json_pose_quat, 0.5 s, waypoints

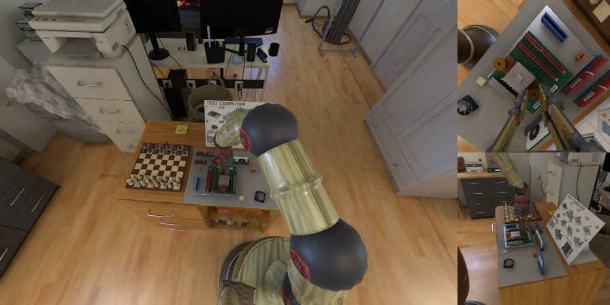R 493 313 91, 0 -1 -100, 60 80 -1, 24. Camera 47 208 964, 54 10 -84, 18 -98 0
{"arm": {"position": [0.493, 0.313, 0.091], "rotation": [0.001, 0.319, 0.948, -0.003], "gripper": 0.024}}

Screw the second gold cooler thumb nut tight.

{"arm": {"position": [0.493, 0.314, 0.091], "rotation": [0.003, 0.782, 0.624, 0.000], "gripper": 0.016}}
